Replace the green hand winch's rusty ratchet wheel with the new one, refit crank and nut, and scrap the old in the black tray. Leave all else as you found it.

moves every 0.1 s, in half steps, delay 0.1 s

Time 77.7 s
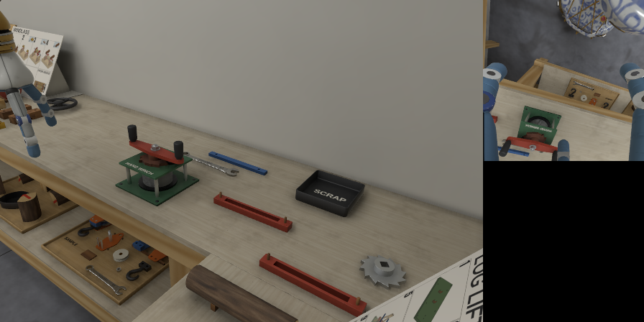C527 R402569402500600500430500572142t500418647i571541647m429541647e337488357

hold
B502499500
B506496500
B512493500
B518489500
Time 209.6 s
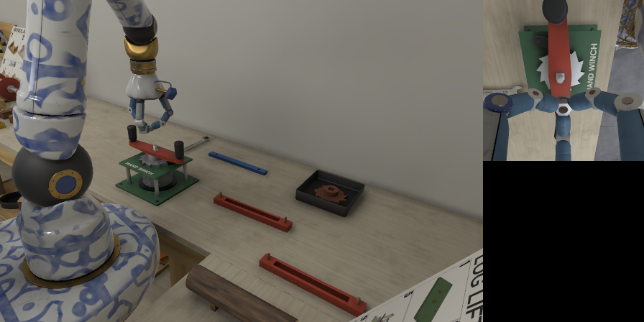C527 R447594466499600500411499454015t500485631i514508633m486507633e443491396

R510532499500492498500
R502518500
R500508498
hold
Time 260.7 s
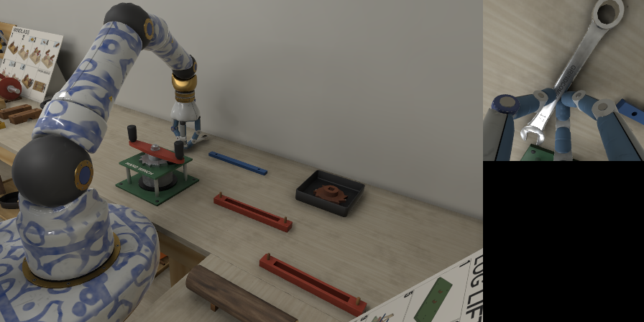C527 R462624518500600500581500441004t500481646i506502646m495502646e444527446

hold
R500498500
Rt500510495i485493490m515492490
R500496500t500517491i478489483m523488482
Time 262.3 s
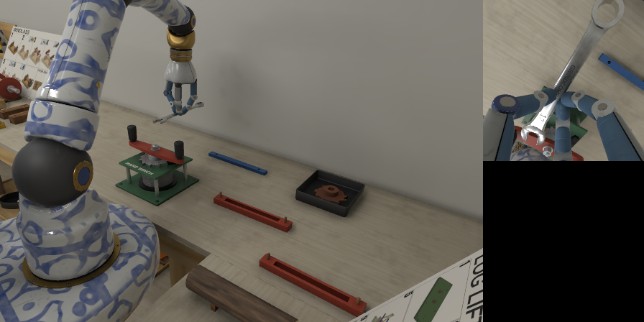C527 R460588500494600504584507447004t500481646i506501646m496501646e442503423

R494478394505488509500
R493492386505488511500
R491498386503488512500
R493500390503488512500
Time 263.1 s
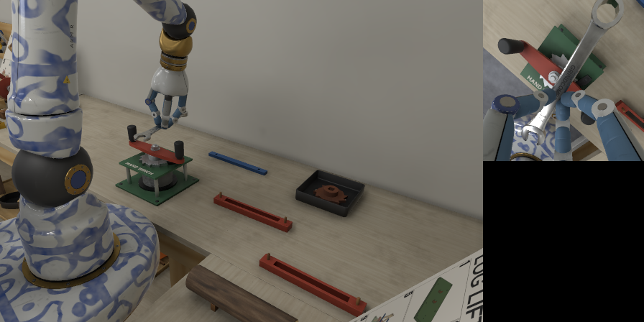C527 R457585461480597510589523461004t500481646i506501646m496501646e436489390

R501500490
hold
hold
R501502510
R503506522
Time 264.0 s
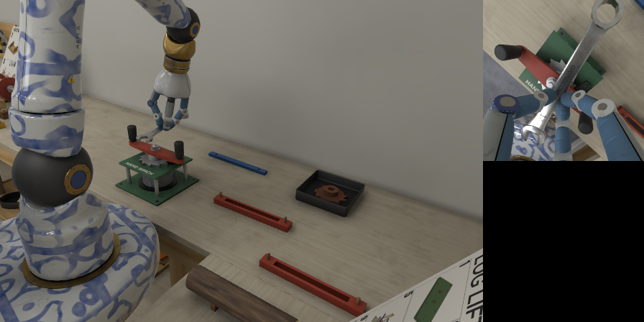C527 R458589470479597509589523461004t500481646i506501646m496501646e441492400

R509522575
R508522574502500498500
R507524562
R505524544
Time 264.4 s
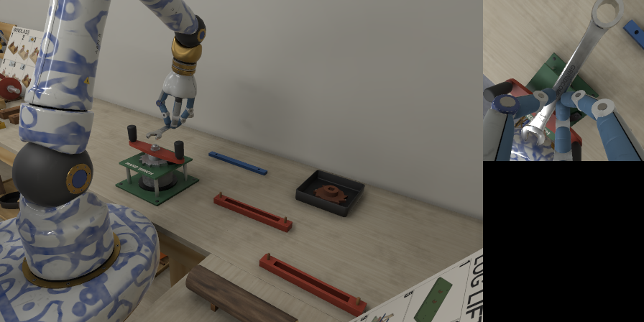C527 R460594485480598508589522461004t500481646i506501646m496501646e445498413

R503526522
R501524506
R500518498
R500510498
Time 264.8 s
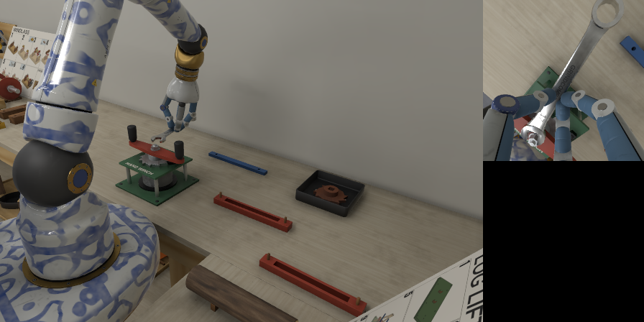C527 R460599489480598509589522461004t500481646i506501646m496501646e446500417

R500504498
hold
hold
hold
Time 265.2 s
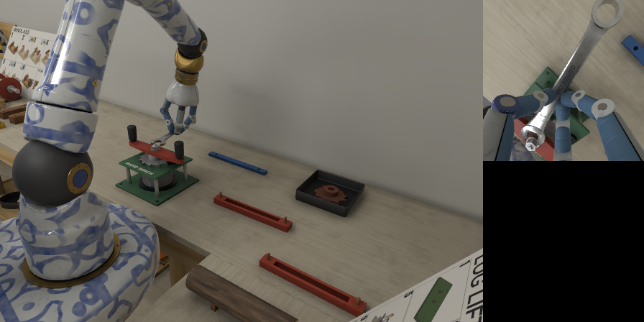C527 R460600489480598509589522461004t500481646i506501646m496501646e447500417

R500500496
R499500492
R501498488
R501498488
R499498488
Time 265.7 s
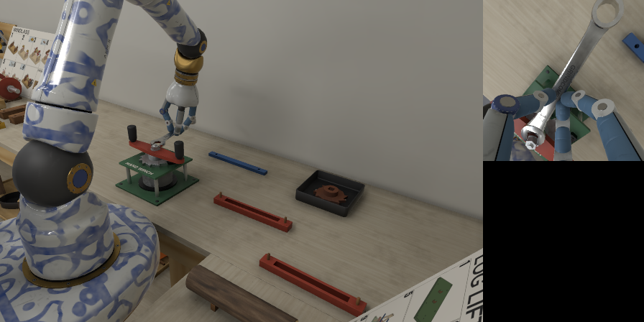C527 R460600487480598509589522461004t500481646i506501645m496501646e446499415

R499498490
R499498490
R499498488
R499498488
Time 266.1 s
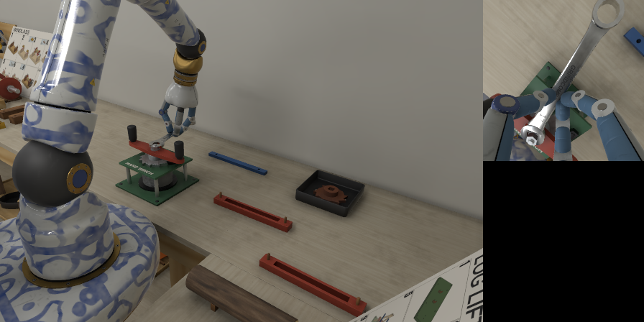C527 R460600485480598509589522461004t500481646i506501645m496501646e446498414

R501498488
R501500488
R499500488
R499498488
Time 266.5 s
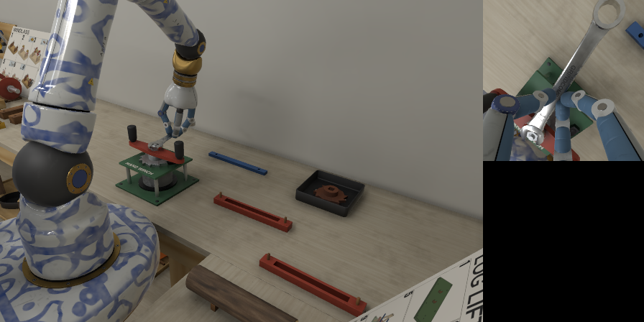C527 R459600483480598510589522461003t500481646i506501646m496501645e445497412

R498498486
R500498498
hold
hold
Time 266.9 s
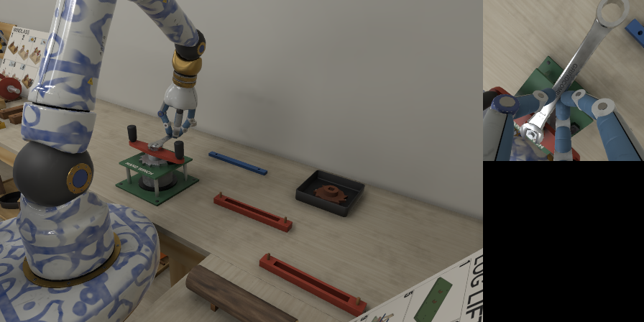C527 R460600483480598510589522461003t500481646i507501646m497501645e445497412

hold
hold
Rt500517491i474488480m524487480
R498500500500502500500i473489479m526487479
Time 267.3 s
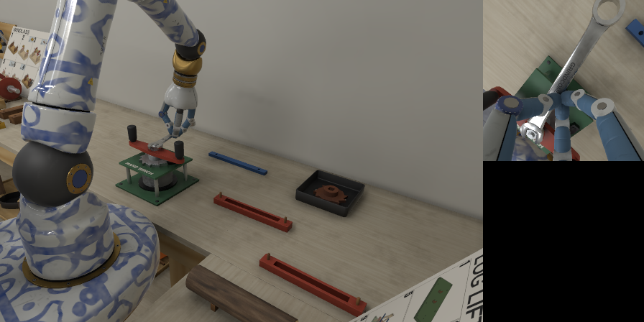C527 R460600483480598509589522461000t500490641i507500645m497500645e445497412

R502502498500508500500t500492505i498503501m500502501
R509502493500518500500t500495505i497502501
R515502488500526500500
R516502484500530500500t500501502m502501500
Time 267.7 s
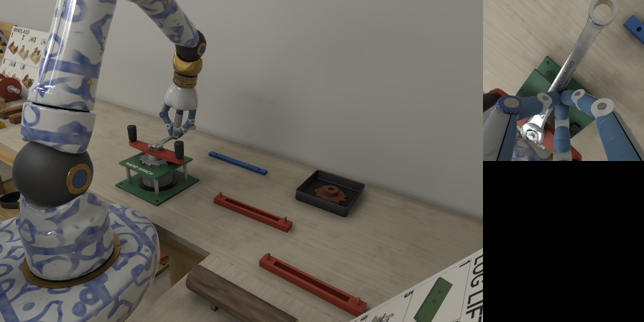C527 R461600482481598511585522453003t500485646i507502647m494501647e445496411

R516500484500532500500t500504500
R513500486500526500500t500505500
Rt500505500
R500500498t500505500
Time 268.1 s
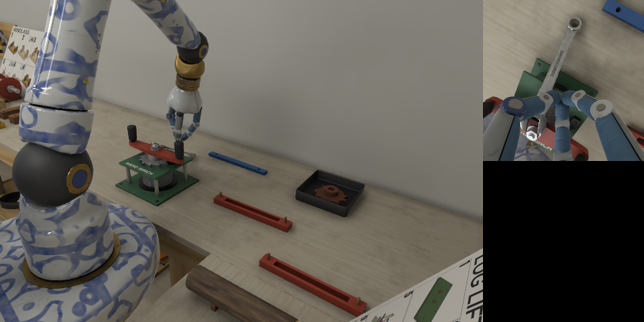C527 R464601479483597515575522437001t500488647i507502648m494502648e444495408

Rt500505500
R500500500t500506500
Rt500504498i493497497m506497497
Ri493496496m507496496
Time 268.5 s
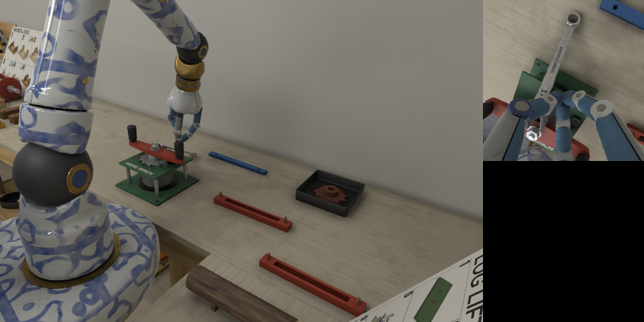C527 R464601479483597515575522437000t500492648i507504648m494504648e444495409

R500500504496498500500t500497498i499500497m500500497
R501500510490494503500t500488500i510506499m489506499
R500502520484490504500t500486499i517510499m483511499
R501502530479486506500t500484500i516510500m484510500
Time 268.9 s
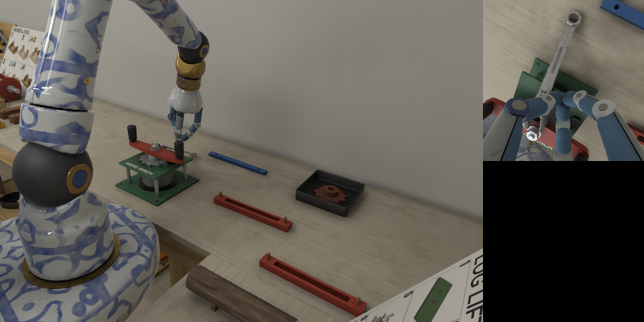C527 R464601480482598510576520438009t500485647i510506646m490505646e446498413

R500502534475484507500
R500502536471484507500
R498502536470482505500
R498504536472482505500
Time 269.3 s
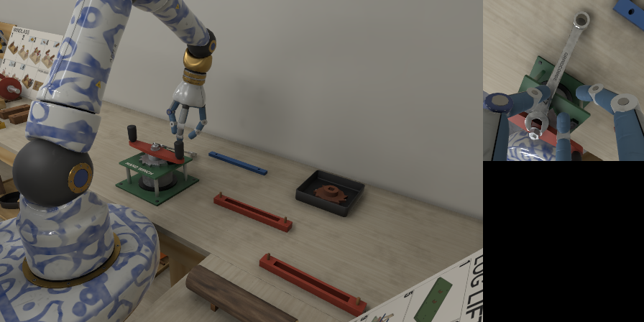C527 R464601487477597488582513444038t500472646i523514646m477514647e449508428

R498504536472482505500
R500504534470482503500
R500504534472484501500
R499504530476486501500
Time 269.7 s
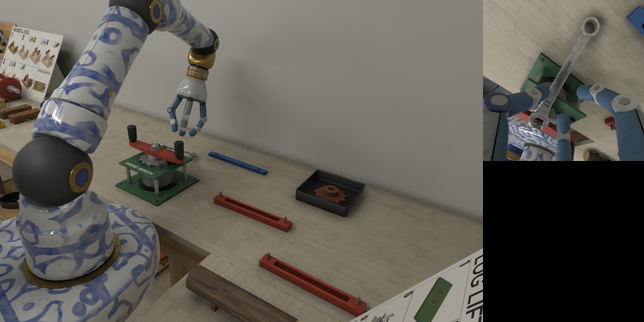C527 R464602494477591466588504453039t500472646i524514646m476514647e451525443

R498504520482488502500
R499502512488492501500
hold
R500500502498500500500
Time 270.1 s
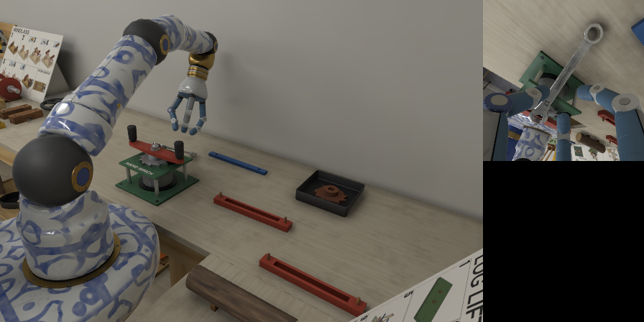C527 R464602497480586454592500460039t500472646i524514646m476514647e452537450

hold
R500500500
R500500498
R497504492
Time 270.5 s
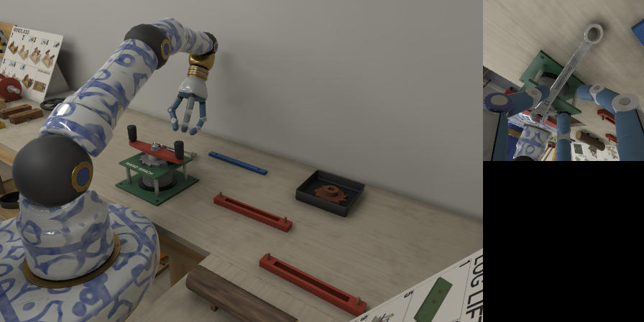C527 R463602497479586453591500459039t500472646i524514646m476514647e452537450

R494512487
R491522475500502500500
R490528467
R490528469
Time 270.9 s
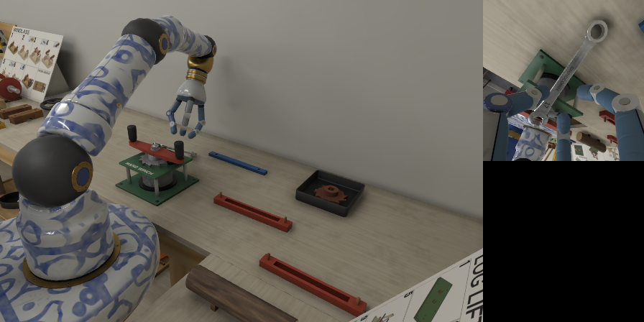C527 R462606494479586453591500459039t500472646i524514646m476514647e451531447

R491526475
R492522483
R494518487
R497514492
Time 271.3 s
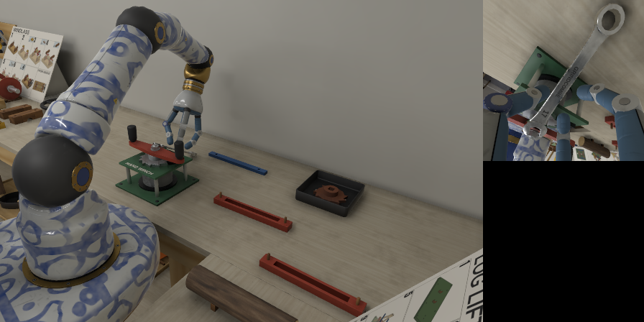C527 R460611489479586453591500459039t500472646i524514646m476514647e450528446

R498508496500502500500
hold
R500500500
hold
